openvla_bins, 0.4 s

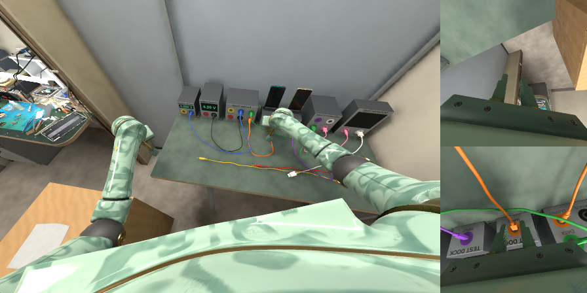R 267 -124 801, 9 -7 99, -99 -12 8, 26. L -343 -15 642, -32 16 93, -75 56 -35, 26. Base. Head -11 57. Camera 653, 0 -55 -84

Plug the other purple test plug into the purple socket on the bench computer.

129 131 77 127 125 123 60 128 128 128 128 128 128 60 128 128 128 128 128
